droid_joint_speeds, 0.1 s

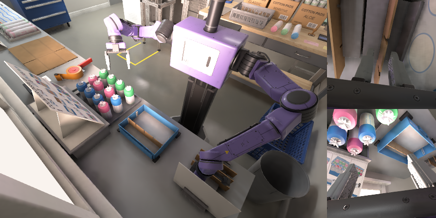R joints 148 117 56 137 -48 -109 19, 375 -334 277, 37 37 -85, -71 70 0, 94. L joints 107 46 47 89 -63 -64 -40, 564 295 63, 11 -1 -99, 99 -6 11, 30. Torso joints 775. Base. Camera 829 268 808, -53 -35 -77, -59 81 5

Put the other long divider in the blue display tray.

[0.00, -0.01, -0.01, -0.01, -0.01, 0.01, -0.01, 0.00, -0.02, -0.03, -0.01, -0.04, 0.01, 0.02, -0.02, 0.68, 0.000, 0.000, 0.000, 0.00]
